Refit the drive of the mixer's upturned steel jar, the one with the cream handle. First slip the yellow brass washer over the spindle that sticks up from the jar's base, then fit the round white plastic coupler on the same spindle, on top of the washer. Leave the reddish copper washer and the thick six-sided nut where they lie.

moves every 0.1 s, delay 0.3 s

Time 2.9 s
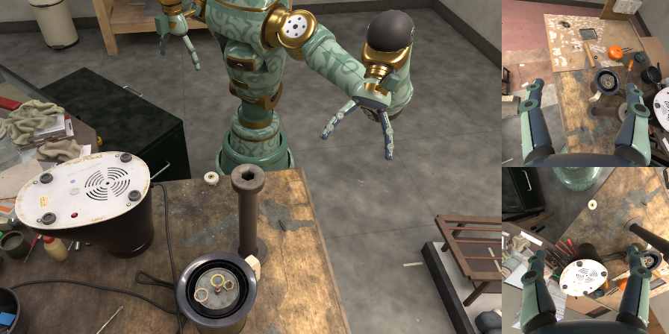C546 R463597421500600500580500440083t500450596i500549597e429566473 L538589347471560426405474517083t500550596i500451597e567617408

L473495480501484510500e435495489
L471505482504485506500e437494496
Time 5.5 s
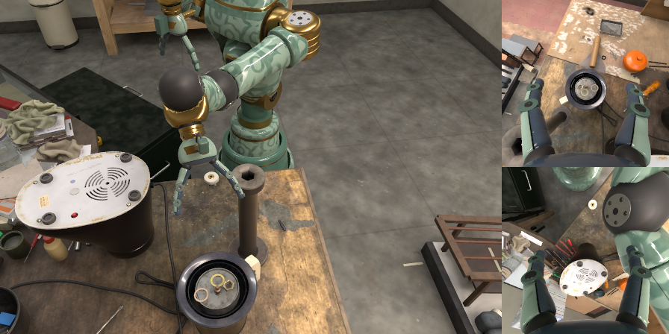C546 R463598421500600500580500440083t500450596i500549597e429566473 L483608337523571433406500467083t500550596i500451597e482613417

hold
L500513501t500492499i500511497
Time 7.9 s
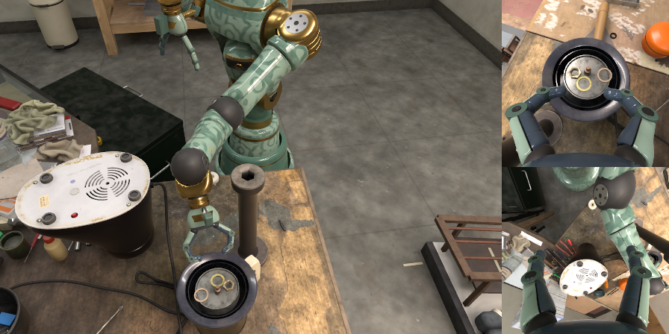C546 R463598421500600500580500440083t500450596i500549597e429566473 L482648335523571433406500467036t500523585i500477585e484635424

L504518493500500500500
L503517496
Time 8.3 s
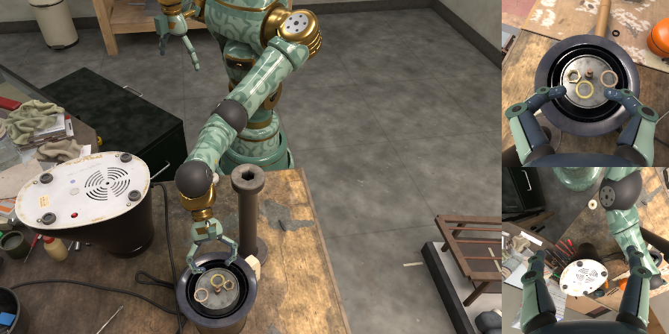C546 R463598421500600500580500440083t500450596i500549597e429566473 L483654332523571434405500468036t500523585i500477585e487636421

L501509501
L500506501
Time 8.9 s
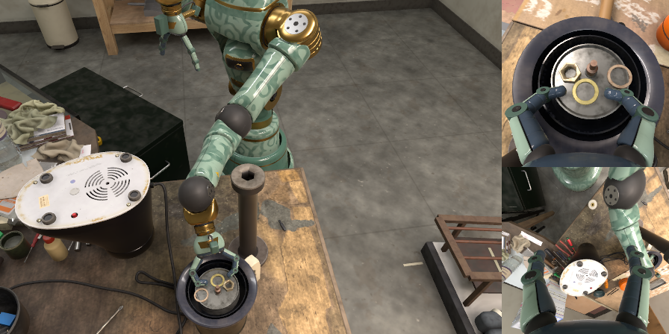C546 R463597421500600500580500440083t500450596i500549597e429566473 L484662330523571434405500467036t500523584i500477585e490638420

Lt500496500i500505500
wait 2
Lt500498500i500505500
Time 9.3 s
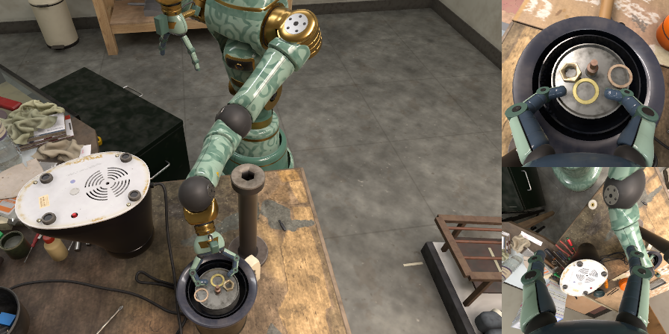C546 R463597421500600500580500440083t500450596i500549597e429566473 L484662331523571433405500467036t500523584i500477585e490638421

Lt500498500i500505500
L501500501t500498500i500505500
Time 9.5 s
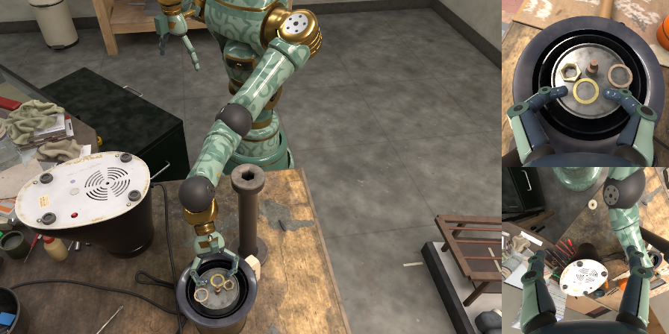C546 R463598421500600500580500440083t500450596i500549597e429566473 L484662331523571433405500467031t500521584i500480585e490638421

Lt500497500i500505500
Lt500501500i500501500
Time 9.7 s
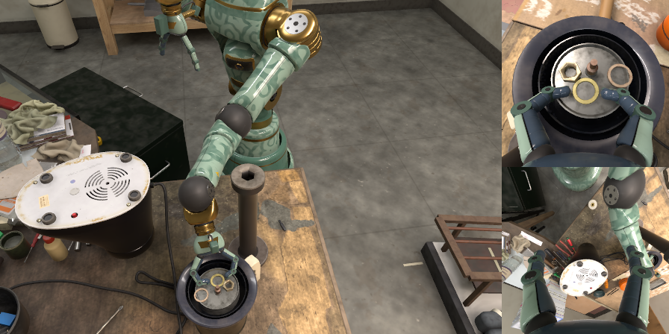C546 R463598421500600500580500440083t500450596i500549597e429566473 L484662331523571433405500467027t500520584i500482584e490638421

Lt500499499i500504498
Lt500497499i500506497
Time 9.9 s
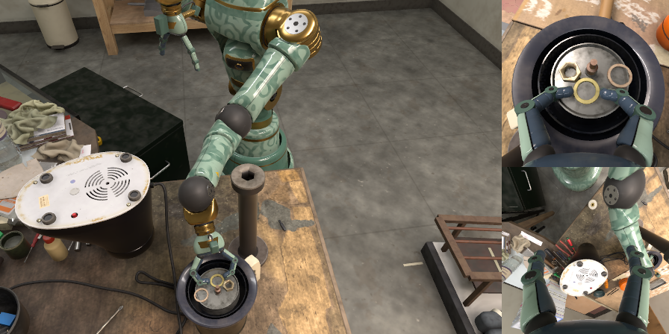C546 R463597421500600500580500440083t500450596i500549597e429566473 L484662331523571433405500467023t500518584i500485584e490638421

Li500505498
Lt500496499i500506498
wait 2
L500496502
L500492502
L501486501t500497499
L501481501t500498500i500504499
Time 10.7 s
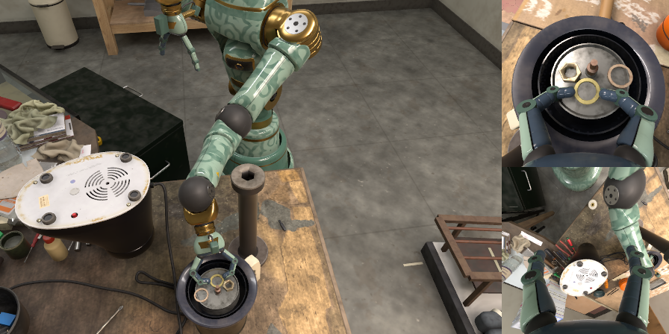C546 R463598421500600500580500440083t500450596i500549597e429566473 L484662331523571433405500467022t500518583i500485584e490638420

L500475502
L500467502
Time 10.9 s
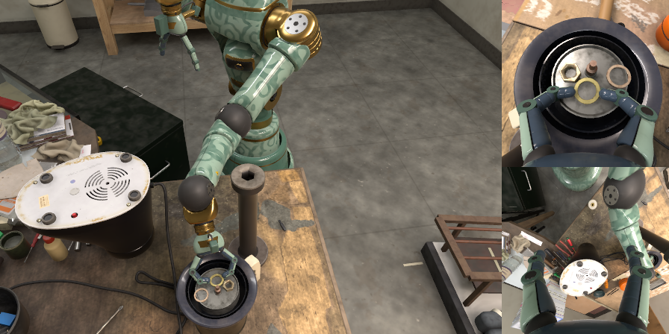C546 R463598421500600500580500440083t500450596i500549597e429566473 L484661331523571434405500467022t500518584i500486584e489638421

L501456502t500497499
L501451501
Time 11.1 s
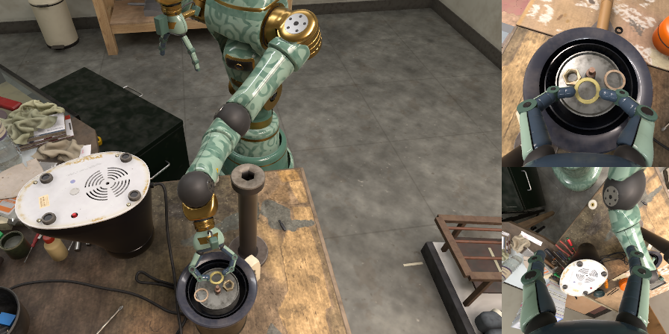C546 R463598421500600500580500440083t500450596i500549597e429566473 L484657330523571434405500467022t500519584i500486584e489637420

L501467501
L501487501
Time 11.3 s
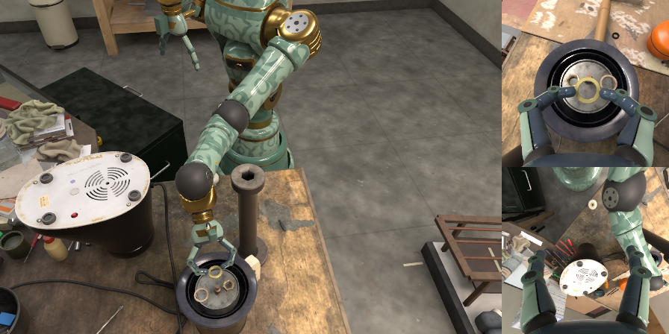C546 R463597421500600500580500440083t500450596i500549597e429566473 L484651331523571433405500467022t500519584i500486585e488634420

hold
hold
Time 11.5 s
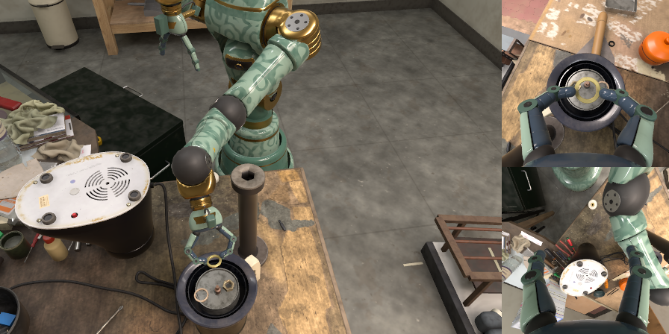C546 R463597421500600500580500440083t500450596i500549597e429566473 L484640331523571434405500467022t500519584i500486585e486630418

L500499502
L499497501500501500500
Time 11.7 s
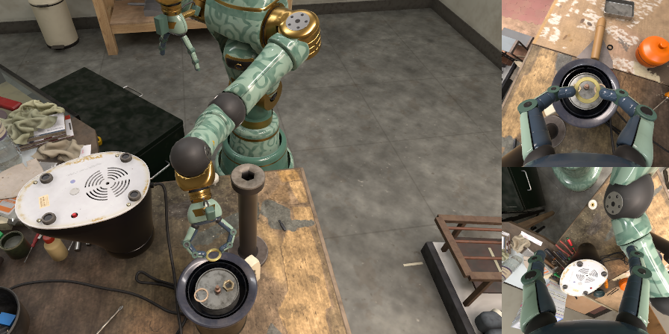C546 R463597421500600500580500440083t500450596i500549597e429566473 L484637330523571434405500467022t500519584i500486585e486628418

L497493500500503500500
L494488497500505500500
L490483495500508500500e507488490
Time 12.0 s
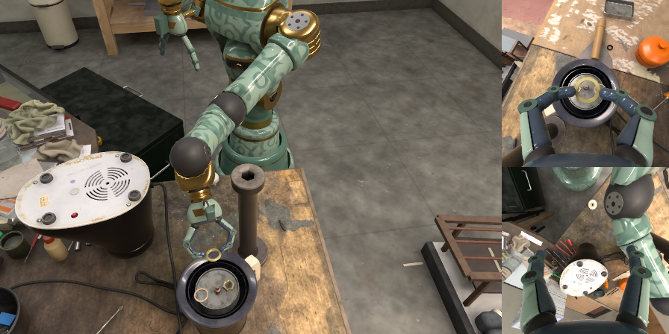C546 R463598421500600500580500440083t500450596i500549597e429566473 L484637330523571434405500467022t500519584i500486585e486628418

L487477494500511500500e510486487
L484474493500513500500e510481486
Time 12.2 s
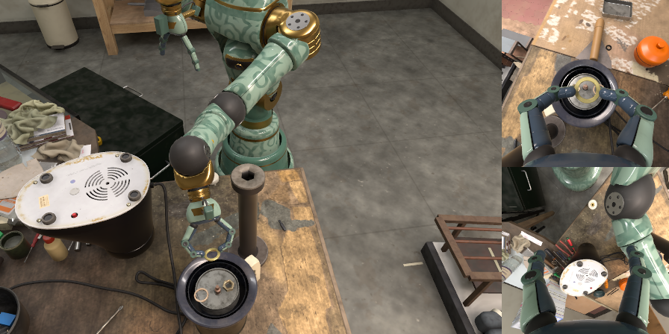C546 R463597421500600500580500440083t500450596i500549597e429566473 L483636330522571433405500469022t500519584i500486585e486627417

L481471493500515501500e511476485
L479469495500517501500e511473486
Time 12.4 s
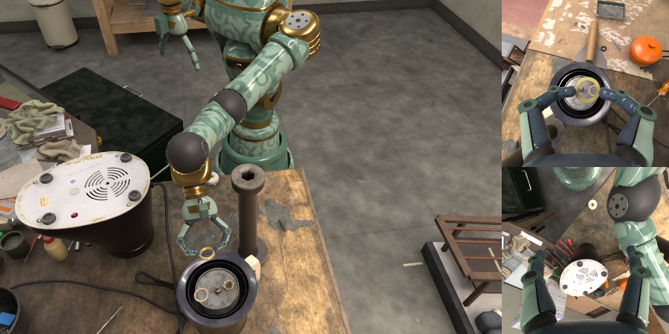C546 R463597421500600500580500440083t500450596i500549597e429566473 L481633329518571432403500475022t500519584i500486585e487625416

L477469497500519500500e512470487
L475470499500521500500e513467488
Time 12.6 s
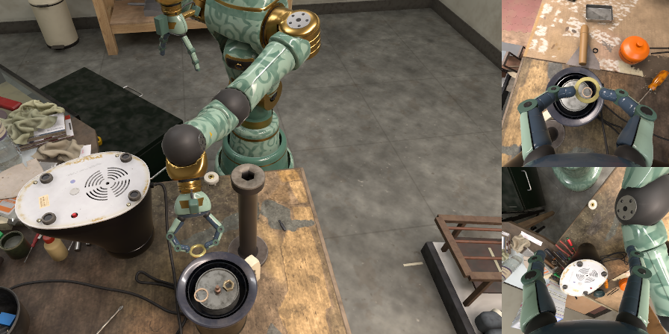C546 R463598421500600500580500440083t500450596i500549597e429566473 L477628327512571431401501484022t500519584i500486585e489621413

L476472502501522500500e513464491
L477476504501522500500e512461495
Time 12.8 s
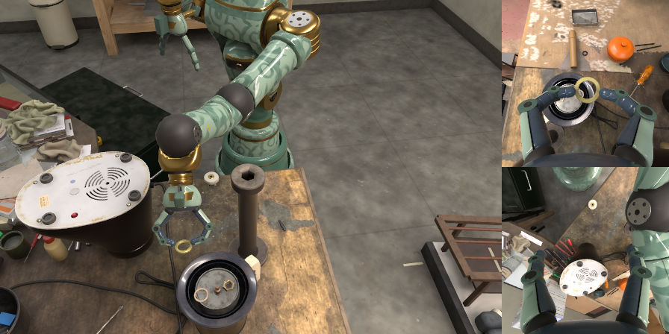C546 R463597421500600500580500440083t500450596i500549597e429566473 L472621325503571430400500496022t500519584i500486585e491616410

Re500502497 L479482506500522500500e511461498
L484488506500518500500e510462502
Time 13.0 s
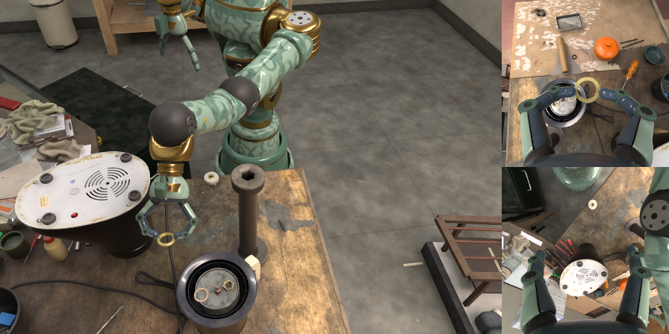C546 R463598421500600500580500440083t500450596i500549597e429566473 L467615324492571431401500512022t500519584i500486585e494609408

Re500501499 L490493508500514501500e507462504
L495496509500512501500e504471506
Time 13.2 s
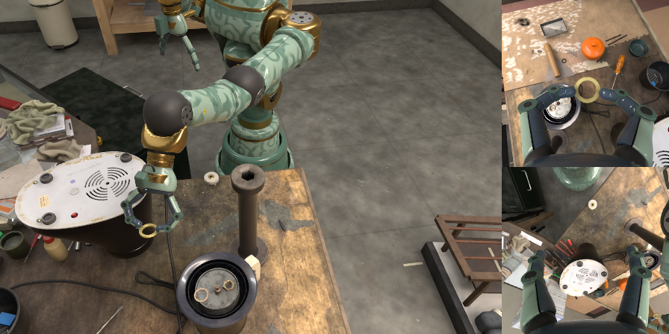C546 R463598421500600500580500440083t500450596i500549597e429566473 L461610325481572433404500528022t500519584i500486585e496602406

L496500509501510500500e501501501
L497499507500510500500e501521492
